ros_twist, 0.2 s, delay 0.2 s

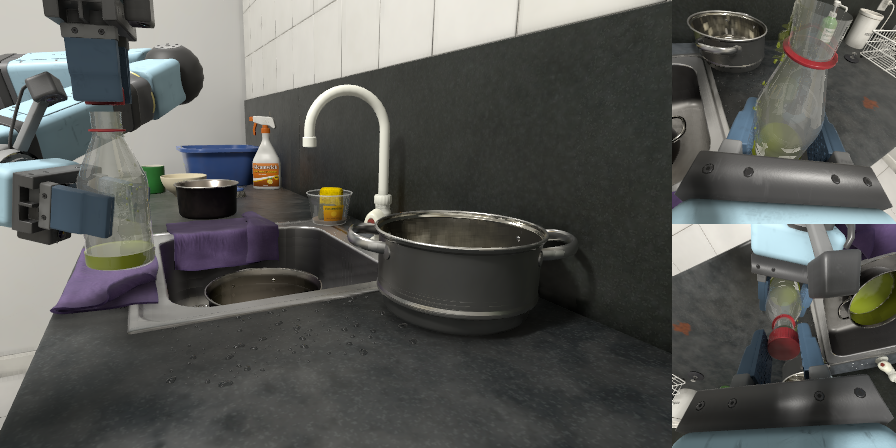R 603 184 427, 0 0 -100, -59 81 0, 32. L 605 184 315, 95 25 -19, 26 -97 0, 52. Camera 953 -129 395, -35 91 -22, 93 36 0

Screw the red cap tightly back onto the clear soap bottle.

right_twist: {linear: {x: 0.002, y: -0.001, z: 0.034}, angular: {x: 0.00, y: 0.00, z: 0.00}}
right_gripper: {position: 0.024}
left_twist: {linear: {x: 0.000, y: 0.000, z: 0.000}, angular: {x: 0.00, y: 0.00, z: 0.00}}
left_gripper: {position: 0.048}
